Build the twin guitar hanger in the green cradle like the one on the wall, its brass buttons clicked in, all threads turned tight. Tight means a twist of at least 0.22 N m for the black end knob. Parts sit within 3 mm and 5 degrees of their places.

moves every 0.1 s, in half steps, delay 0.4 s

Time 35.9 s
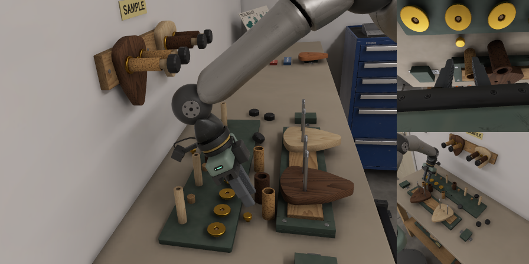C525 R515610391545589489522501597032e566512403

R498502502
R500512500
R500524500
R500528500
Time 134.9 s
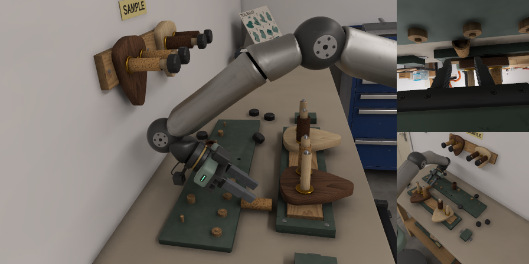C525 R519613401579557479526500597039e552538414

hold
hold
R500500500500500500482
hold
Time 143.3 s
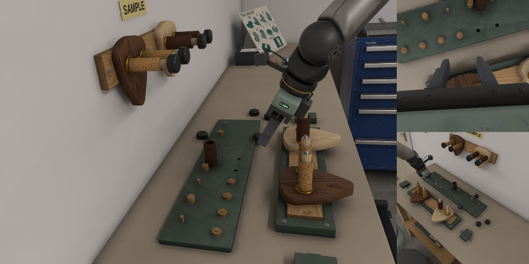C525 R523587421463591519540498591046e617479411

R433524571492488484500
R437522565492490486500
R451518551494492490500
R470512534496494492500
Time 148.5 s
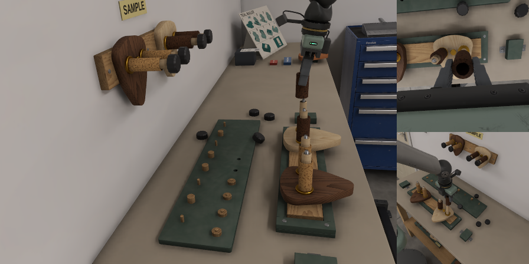C525 R563575472483598504525500597033e634476416

R500558500
R500566500
R500562500
R500550500
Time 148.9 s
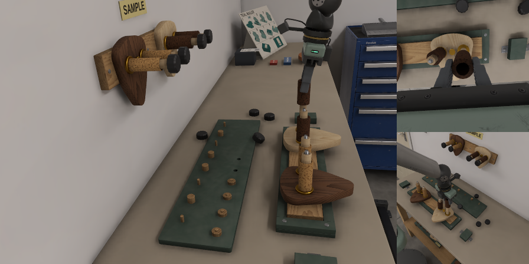C525 R564581471483598504525500597033e632476419

R500532500
R500518500
R500508500
hold
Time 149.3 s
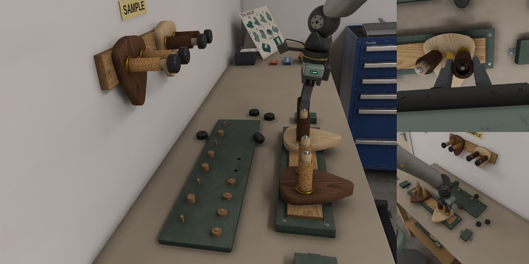C525 R564594471483598504525500597033e626478426

hold
hold
R500500500500500500510
hold
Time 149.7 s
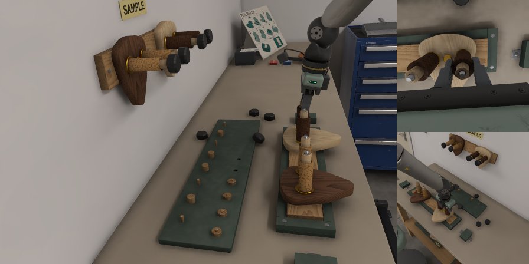C525 R564598471483598504525500597033e625478427

hold
hold
hold
hold
R500494500
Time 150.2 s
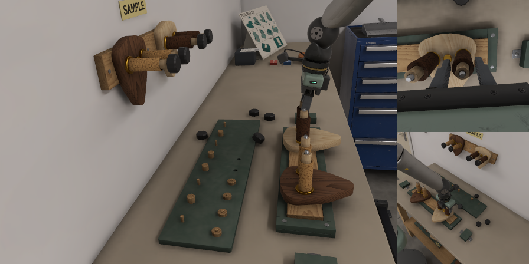C525 R564598471483598504525500597043e625478427

R500482500e502482502
R500466500e500464504
R500456500e500456502
R500454500e500458500
R500460500e498460502
R500474500e496468504
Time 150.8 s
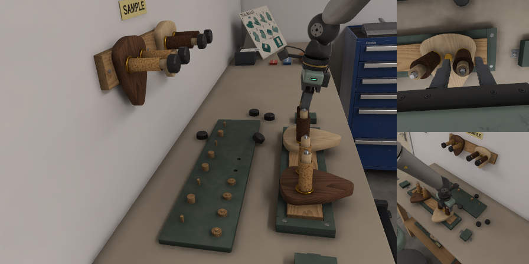C525 R564595471483598505525500597043e626477427

hold
hold
hold
hold
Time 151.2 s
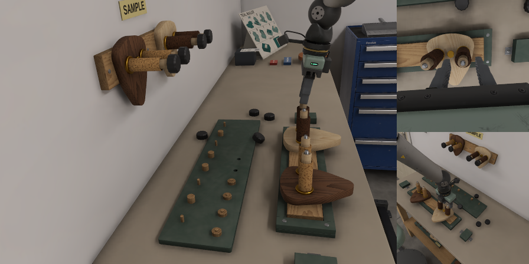C525 R564585471483598504525500597043e625465427

hold
R500494500
R498490504
R486488524498492500500
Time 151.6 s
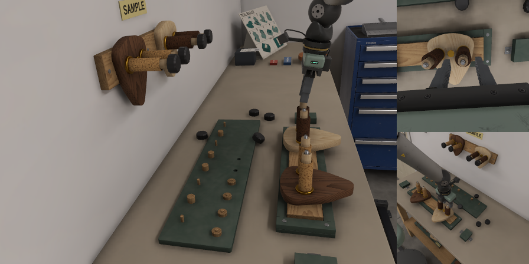C525 R564585471483598504525500597043e625465427

R471492548496480498508
R467510570500462496500
R471528582504446494500
R477540586508432492500
R481548586510424492500
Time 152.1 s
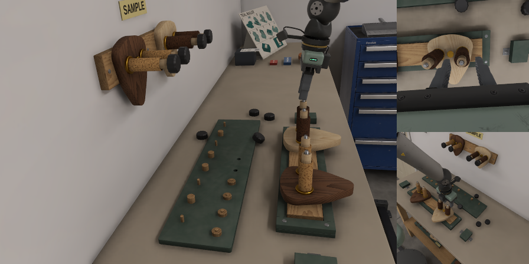C525 R562583475483598503520501598043e623467431

R485554582510418492500
R489556582508416492500
R491556582506416492500
R491558582506416492500
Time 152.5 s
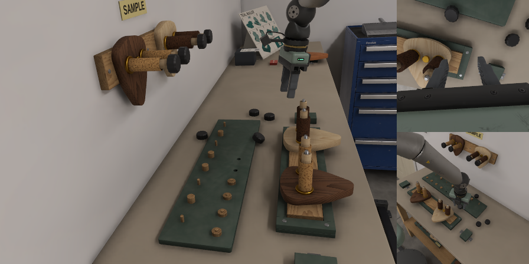C525 R555589493488599500476497597051e614475450

R489556576506418492500
R491550566504424494500
R495536550502444496500
R496524530502464496500
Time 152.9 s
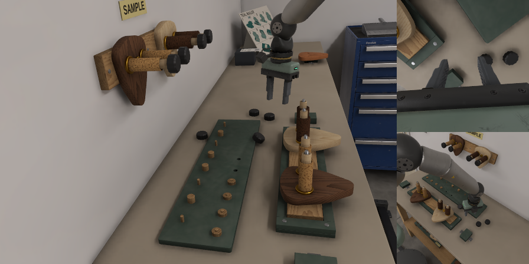C525 R553602511495600499422497563051e610489468

R498512512502482498500
hold
hold
R500498500500500500500
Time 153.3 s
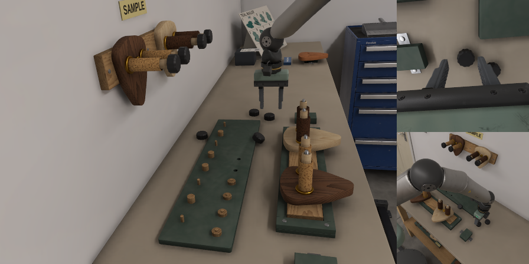C525 R551612524500600499402500518051e608500479

hold
R500504500
R498520498
R496536496
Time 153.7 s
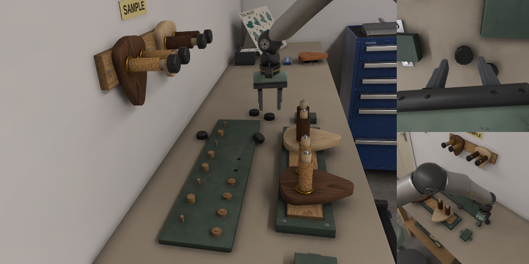C525 R551613525500600500401500513051e608501479

R498538498
R500532500
R500518500
hold
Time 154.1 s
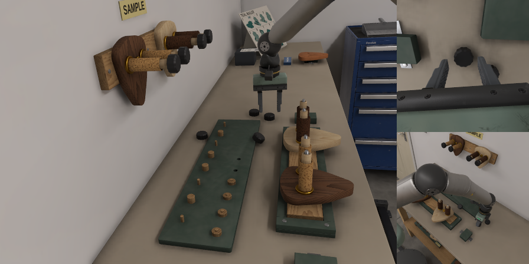C525 R551617525500600500401501513051e606503480

hold
R500500500500500500460
R500500500500500500460
R500500500500500500463
